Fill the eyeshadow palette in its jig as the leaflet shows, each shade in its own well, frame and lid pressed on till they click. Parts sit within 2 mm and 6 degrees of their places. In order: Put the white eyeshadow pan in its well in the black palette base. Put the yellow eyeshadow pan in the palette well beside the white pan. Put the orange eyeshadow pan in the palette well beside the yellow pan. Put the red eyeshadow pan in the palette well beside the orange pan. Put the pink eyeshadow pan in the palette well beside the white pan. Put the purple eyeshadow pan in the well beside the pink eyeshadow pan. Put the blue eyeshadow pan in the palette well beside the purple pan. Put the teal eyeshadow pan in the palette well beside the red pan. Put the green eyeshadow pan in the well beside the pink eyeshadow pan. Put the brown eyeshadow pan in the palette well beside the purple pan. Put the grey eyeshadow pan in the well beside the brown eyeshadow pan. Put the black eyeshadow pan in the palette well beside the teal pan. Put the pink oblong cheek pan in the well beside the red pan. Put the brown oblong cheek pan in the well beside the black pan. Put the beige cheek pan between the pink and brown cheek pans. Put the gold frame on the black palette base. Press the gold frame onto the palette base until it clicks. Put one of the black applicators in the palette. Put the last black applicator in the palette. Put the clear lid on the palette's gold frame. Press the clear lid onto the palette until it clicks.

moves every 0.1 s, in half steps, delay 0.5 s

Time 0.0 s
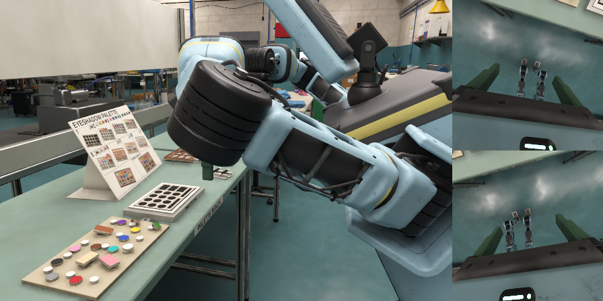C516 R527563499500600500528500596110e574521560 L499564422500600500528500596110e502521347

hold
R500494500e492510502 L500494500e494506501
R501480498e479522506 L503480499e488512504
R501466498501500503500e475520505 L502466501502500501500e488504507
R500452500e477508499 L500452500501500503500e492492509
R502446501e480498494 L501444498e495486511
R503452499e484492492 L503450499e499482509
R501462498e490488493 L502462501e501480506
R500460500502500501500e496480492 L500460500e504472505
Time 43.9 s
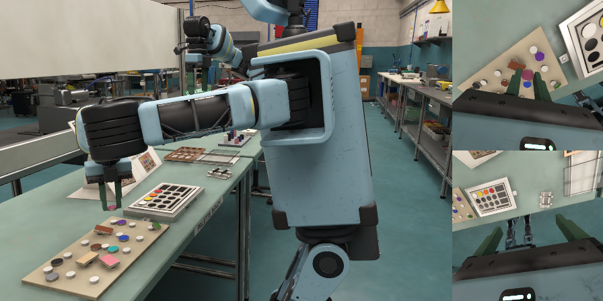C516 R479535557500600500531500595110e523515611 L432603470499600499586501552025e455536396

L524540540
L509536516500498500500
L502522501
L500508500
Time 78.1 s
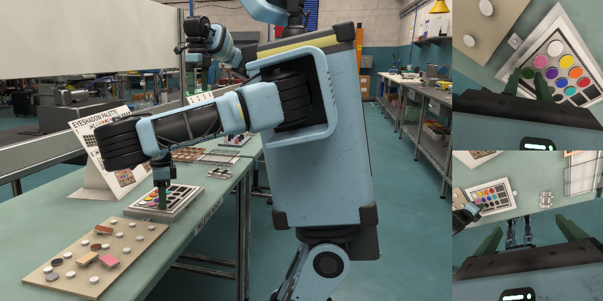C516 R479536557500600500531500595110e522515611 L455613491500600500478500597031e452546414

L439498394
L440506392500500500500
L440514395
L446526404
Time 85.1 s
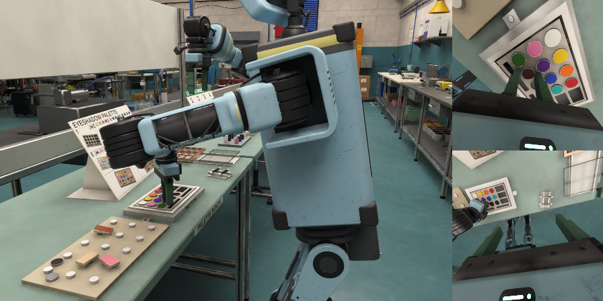C516 R479536557500600500531500595110e522515611 L457615499500600500454500589030e452549424

L475450447500504500500
L460456420500508500500e501464419
L451470400500512500500e510466403
L447482392500516500504e520474398
L445492391498518499500e527482402
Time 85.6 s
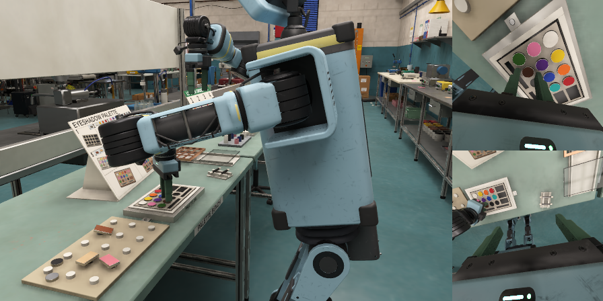C516 R479536557500600500531500595110e522515611 L456610497500600500455500589030e452546421

L445496391498518499500e532484409
L446500390500516500500e538486415
L445500388500516500500e541486421
L445502388500518500500e538488432
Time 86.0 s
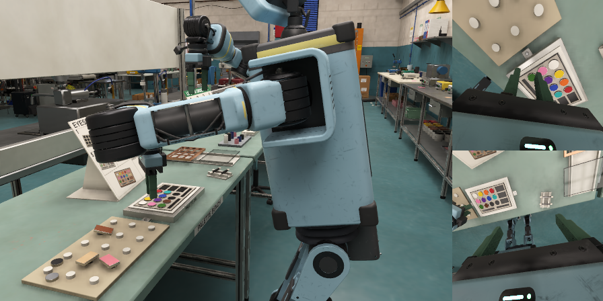C516 R479536557500600500531500595110e522515611 L446603477500600500462500593034e454539401

L446504390498518499500e537490441
L445502391500518500500e536492450
L442504392499518502500e536492457
L446514390499516502500e529496467
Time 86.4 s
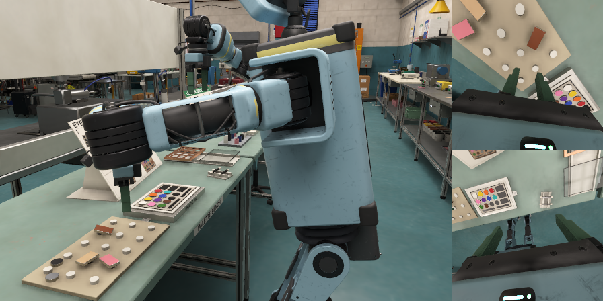C516 R479535557500600500531500595110e523515611 L434602453500600500475500597034e462536382

L449520396500514500500
L454528407500510500500
L465534431499506502500
L481538461
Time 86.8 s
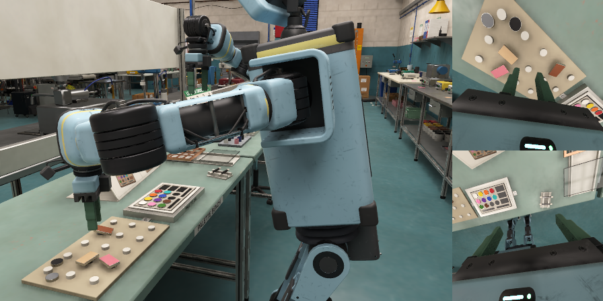C516 R479535557500600500531500595110e522515611 L421603427500600500489500599034e470534371

L494532484
hold
L500502500
hold
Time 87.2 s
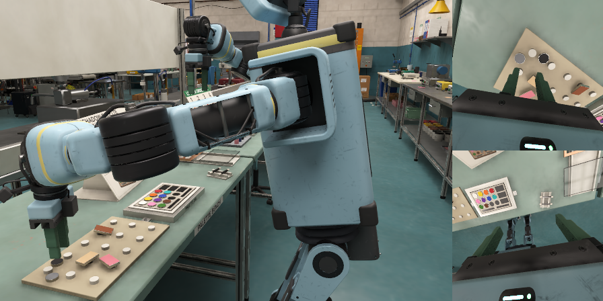C516 R479536557500600500531500595110e523515611 L413609410500600501496499600034e474535367

hold
hold
hold
hold
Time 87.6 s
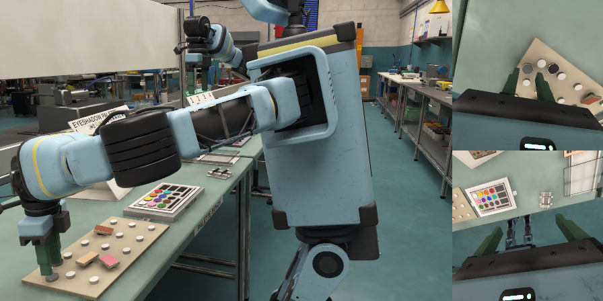C516 R479536557500600500531500595110e523515611 L412613408500600500496500600034e473537367

L502512501498500499500
L503524499
L503528499
L501522498
L500514500
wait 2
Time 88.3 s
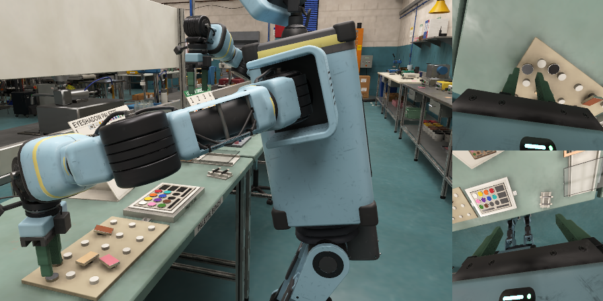C516 R479536557500600500531500595110e523515611 L412615408501600499496501600034e473538368

L500500500500500500489
hold
hold
hold
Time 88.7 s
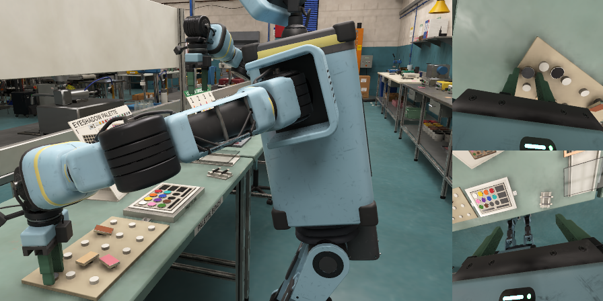C516 R479536557500600500531500595110e523515611 L412618408500600499496501600034e473539368

hold
L500500500500500500497
hold
hold
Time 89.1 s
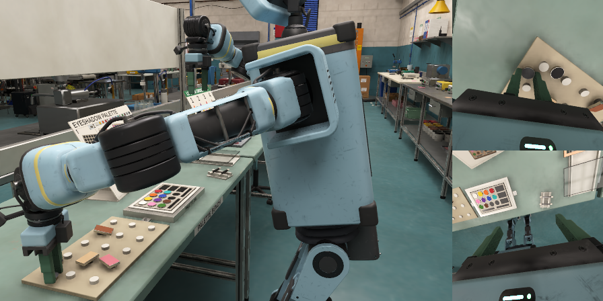C516 R479536557500600500531500595110e523515611 L412619408501600499496501600025e473539368

L500480500
L501460506
L513448531500498500500
L529448558501496498500e494480501
L540456584500492500500e486484510
L546470600500490500500e478494522
L550480608501486498500e472500532
L551486611501484498500
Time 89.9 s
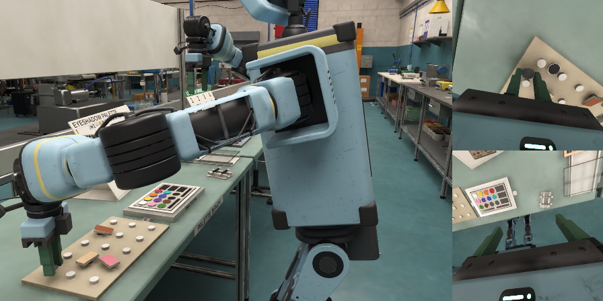C516 R479536557500600500531500595110e523515611 L414610412500600500495500600025e473537367

L554494610500484500500
L554496610500484500500
L554496610501484498500e461508565
L554496610501484498500e460506574
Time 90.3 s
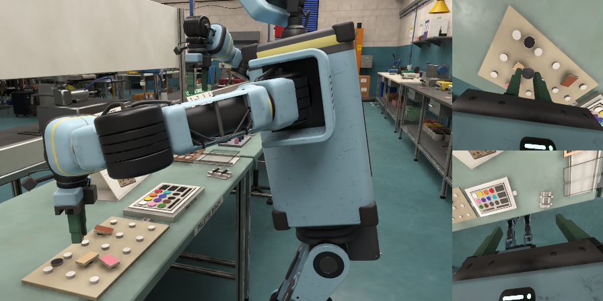C516 R479535557500600500531500595110e522515611 L423604431500600500488500599025e469535371

L553494612502484501500e463508581
L554498610500484500500e466514588
L552496609500484500500e471512594
L552500609500484500500e475514599
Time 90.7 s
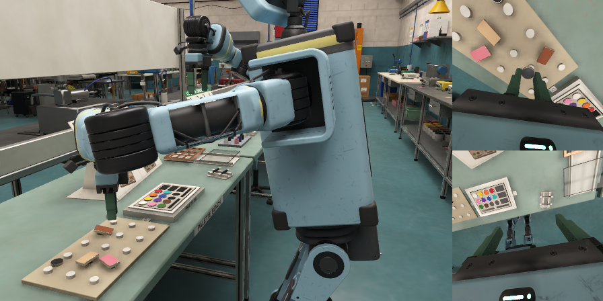C516 R479536557500600500531500595110e522515611 L435603455501600500476501597025e461537384

L551504611502484501500e482516603
L553514608503486499500e490518604
L546522596503490499500
L537534578500494500500
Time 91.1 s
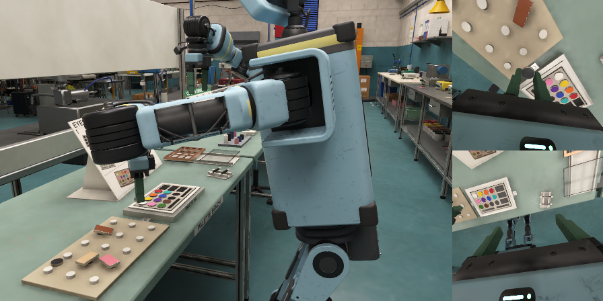C516 R479536557500600500531500595110e523515611 L446602479500600499464501593025e453539403

L524540547
L508536520
L501522503
hold
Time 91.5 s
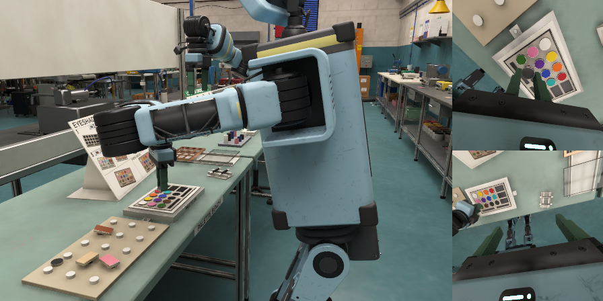C516 R479535557500600500531500595110e523515611 L458606504500600500454500589025e451543425

L500500500
hold
hold
hold
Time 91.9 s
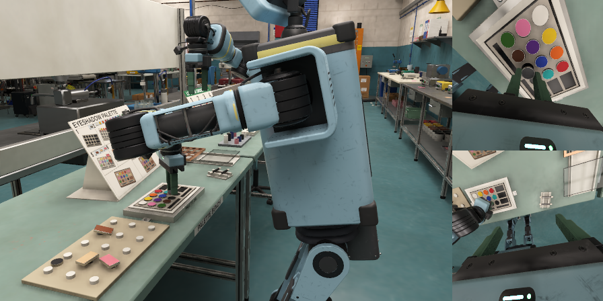C516 R479536557500600500531500595110e522515611 L460612508500600500454500589025e452547432

hold
L501510498
L501518498
L500516500
L499508502
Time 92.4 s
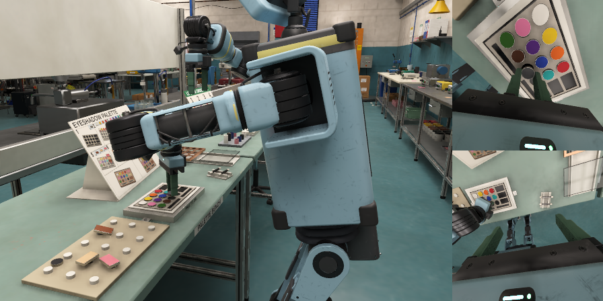C516 R479536557500600500531500595110e523515611 L460612508500600500454500589025e452547432

L502506501
L502508501
L502506501
hold
hold
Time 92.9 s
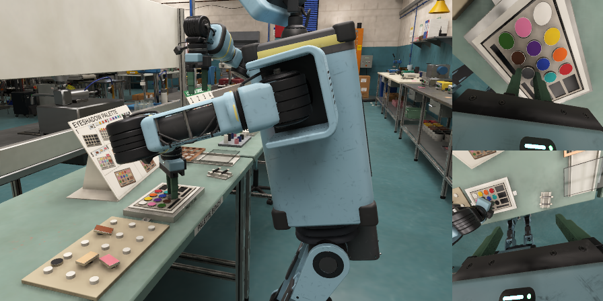C516 R479536557500600500531500595110e523515611 L460615508500600500454500589025e453549432

hold
hold
hold
hold
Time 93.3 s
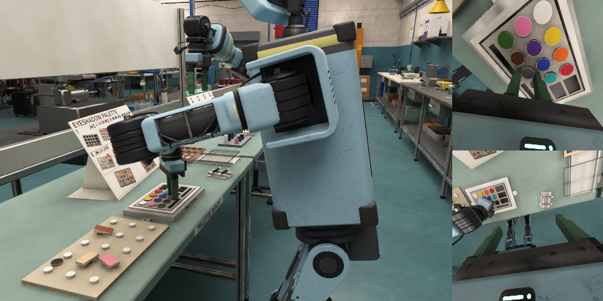C516 R479536557500600500531500595110e523515611 L460615508500600500454500589025e453549432

L502502501503500499505
L502500501
hold
L500500500500500500500
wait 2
L498480496
L495460489
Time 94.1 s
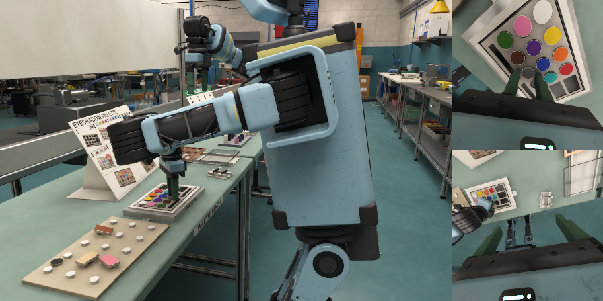C516 R479536557500600500531500595110e522515611 L460615508500600501454499589030e453550432

L479450467500498500500e488466463
L463454439498496499500e489464437
L449464415498494499500e495470415
L440476402500492500504e505478402
L437488396500490500500e513484401
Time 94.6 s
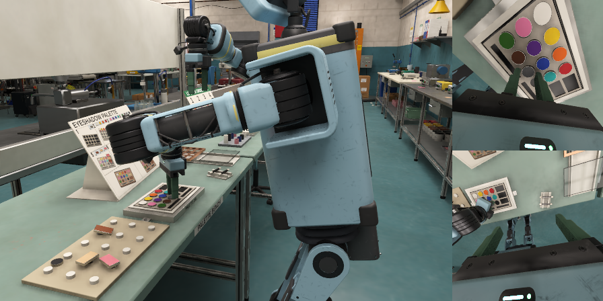C516 R479535557500600500531500595110e523515611 L460610506500600501454499589030e452547431

L436494397498490499500e519486407
L438500398498490499500e522490413
L436500397500488500500e526490418
L437502396500488500500e528490425
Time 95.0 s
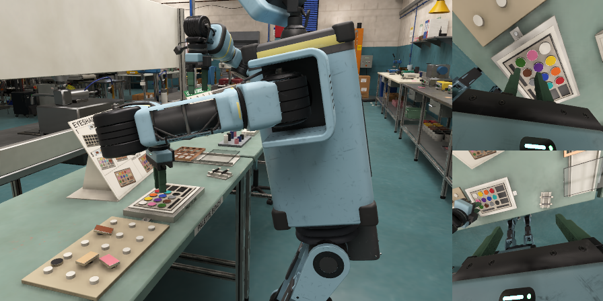C516 R479535557500600500531500595110e522515611 L448603487500600501449499586034e451541414

L437500396498490499500e529490435
L437504396498490499500e528492444
L436506397499490502500e528494451
L436510397499490502500e526496457
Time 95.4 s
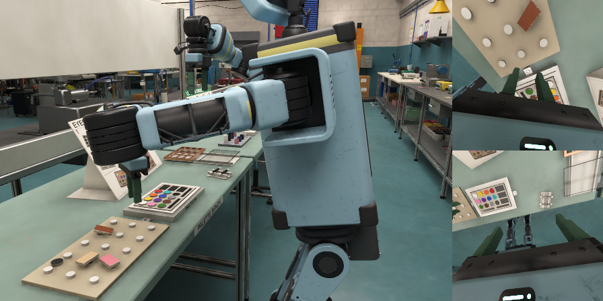C516 R479536557500600500531500595110e522515611 L434602465500600501442500582034e456539394

L440516400500490500500e522498467
L447528407498492499500e516504477
L453532423
L470538451499498502500
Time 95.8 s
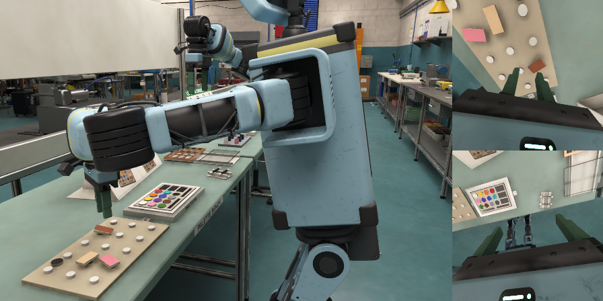C516 R479535557500600500531500595110e522515611 L421603443500600500436500577034e462537381

L485534476
L495522489
hold
hold
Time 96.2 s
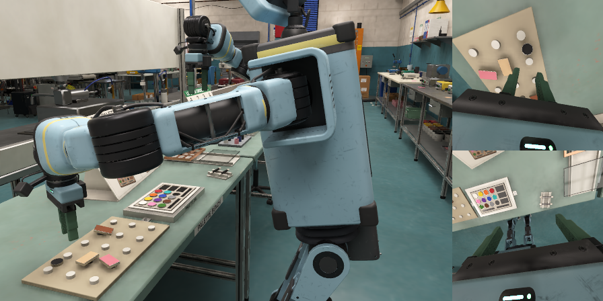C516 R479536557500600500531500595110e522515611 L411608426501600500433501574034e466537376

hold
hold
hold
hold
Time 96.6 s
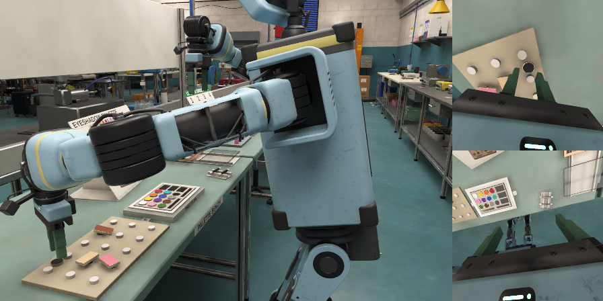C516 R479535557500600500531500595110e522515611 L408613422500600500432500574034e466539376

L498512499
L498524499
L498528499
L500522500
L500512500
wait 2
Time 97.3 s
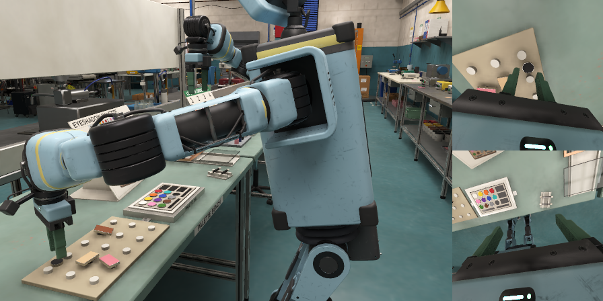C516 R479536557500600500531500595110e522515611 L408615422500600500432500574034e466540376

L500500500500500500489
hold
hold
hold
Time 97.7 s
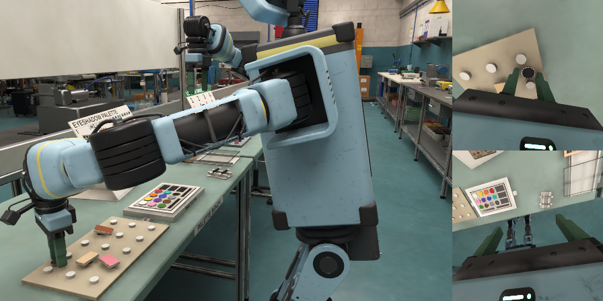C516 R479536557500600500531500595110e522515611 L408618422500600500433500574034e466541377

hold
L500500500500500500497
hold
hold
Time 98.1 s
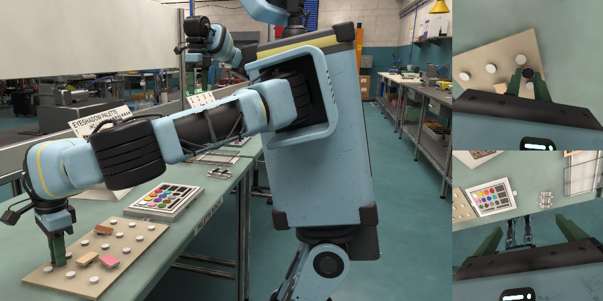C516 R479536557500600500531500595110e522515611 L408618422500600500433500574025e466541377

L500482500
L503462507
L516448527
L529446553
L544456578501504498500e488482514
L554470596501508498500e481488525
L558482604500510500500e476498537
L561490603498510499500e473504544
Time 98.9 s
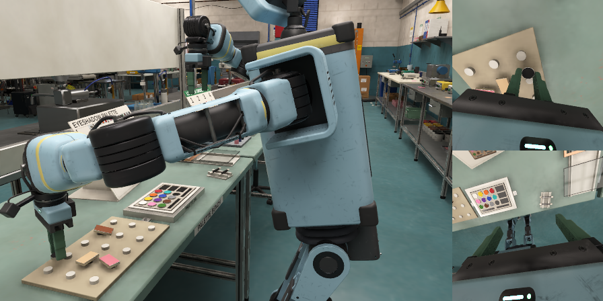C516 R479535557500600500531500595110e522515611 L410612424500600500433500574025e466539376

L560490605500508500500e472504553
L561494603501508498500e470508559
L561496603501510498500e470510567
L560496605500510500500e472510575
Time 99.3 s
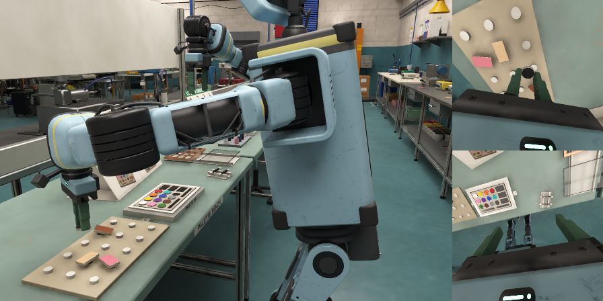C516 R479536557500600500531500595110e522515611 L422604446500600500437500578025e463537381

L559494607502510501500e474506582
L561496606503510499500
L561500603501510498500
L561500603500510500500
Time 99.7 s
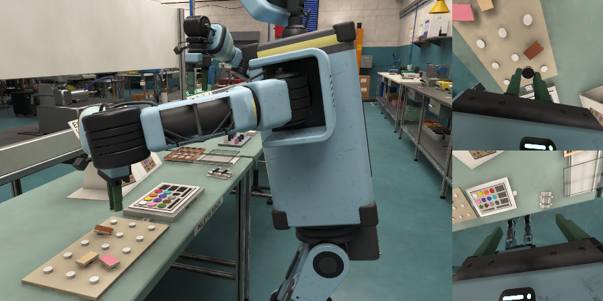C516 R479536557500600500531500595110e522515611 L434603466501600500442501581025e456539394

L561506603500510500500e494508602
L559512602500508500500
L551522589500506500500
L543534572
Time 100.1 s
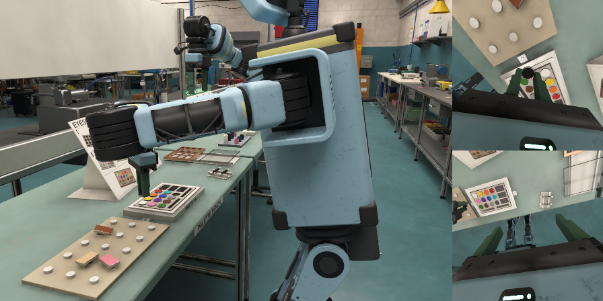C516 R479536557500600500531500595110e522515611 L447602489501600500448500585025e451541413

L524538543
L509536518
L501524503
hold
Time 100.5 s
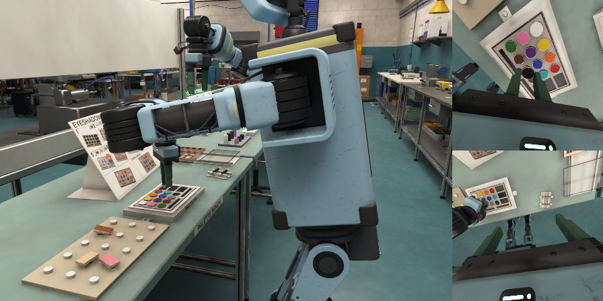C516 R479536557500600500531500595110e522515611 L460606512501600499453501588025e452544434

hold
hold
hold
hold
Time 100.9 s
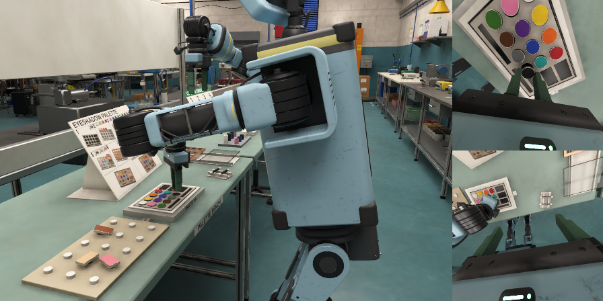C516 R479536557500600500531500595110e522515611 L462612516500600500453501588025e454548441

hold
L501508498502502501500
L502516497
L502516497
L500508500
L501506503
L502506501
hold
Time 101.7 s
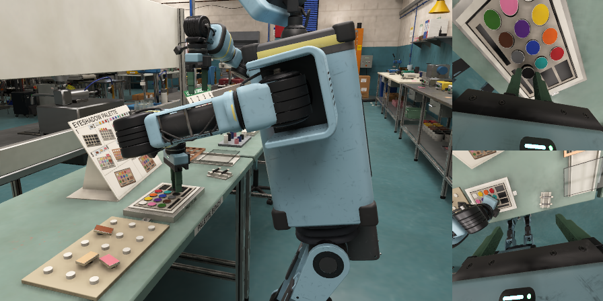C516 R479536557500600500531500595110e522515611 L463613516500600501454500589025e454549440

hold
hold
hold
hold
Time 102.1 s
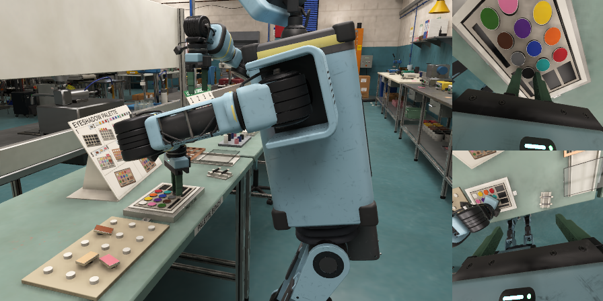C516 R479536557500600500531500595110e522515611 L463615516500600500454500589025e454550440

hold
hold
L502502501500500500506
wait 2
L501502498
L499492497e495490497
L499472494e493480493
L494454477500504500500e489472473
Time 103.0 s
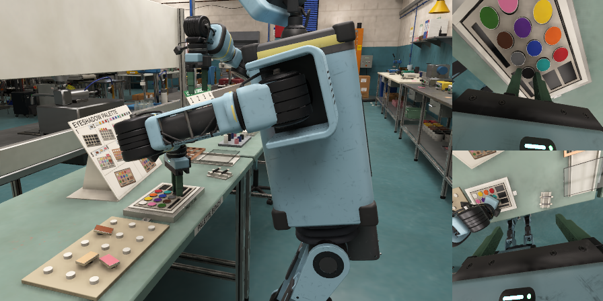C516 R479536557500600500531500595110e522515611 L463615516500600500454500589031e454550440

L485450447500510500500e485468444
L479458416500522500500e485470415
L473470396500534500500e491474395
L470480386500542500503e502476386
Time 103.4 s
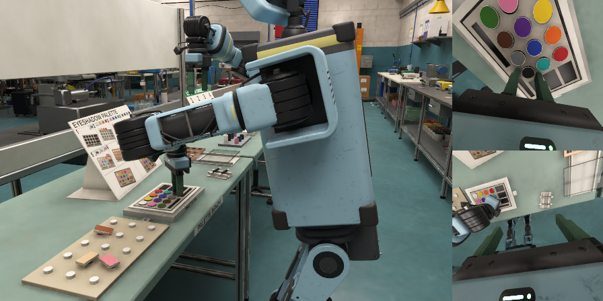C516 R479536557500600500531500595110e522515611 L463614516500600500454500589031e453548440

L470490383498546499500e510480384
L470494383498548499500e521480386
L470500383498548499500e528484389
L470500383500548500500e536482392
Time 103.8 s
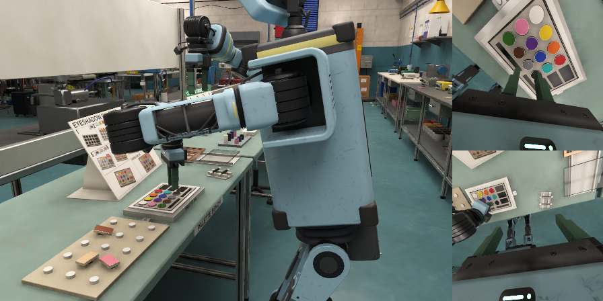C516 R479536557500600500531500595110e522515611 L459604502499600501465499594031e451542423

L470502383498550499500e543484396
L470500383499550502500e551484402
L470502383499548502500e558484409
L470508383498548499500
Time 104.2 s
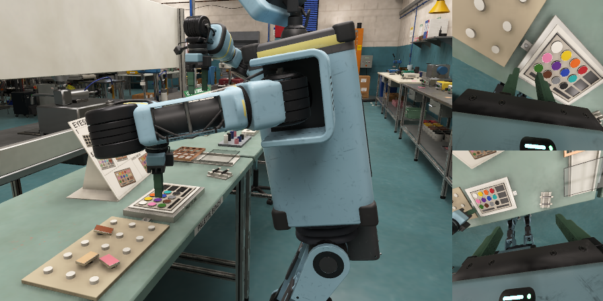C516 R479536557500600500531500595110e523515611 L453602477500600501499499600034e455537397

L470512383498546499500
L472522390500538500500
L473526403499528502500
L481532427499516502500
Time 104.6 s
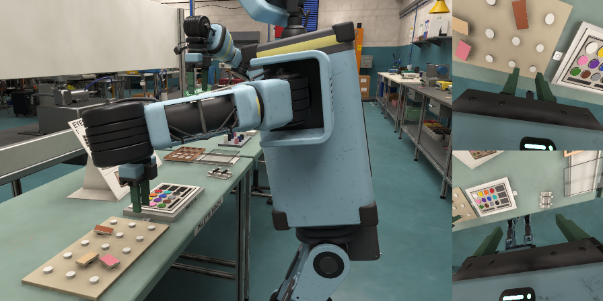C516 R479535557500600500531500595110e522515611 L447602452500600501535499594034e466534375

L489538459
L494530484498502499500
L498516496
hold
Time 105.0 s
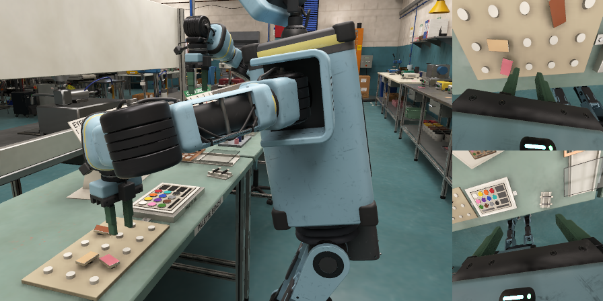C516 R479536557500600500531500595110e522515611 L440606428500600501562499579034e479533362

hold
hold
hold
hold
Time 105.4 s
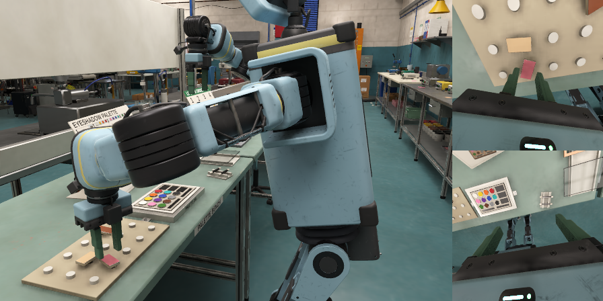C516 R479536557500600500531500595110e522515611 L438612420501600500566499575034e480534360

hold
L502508501
L501516503501500503500
L499520502
L500516500
L500508500
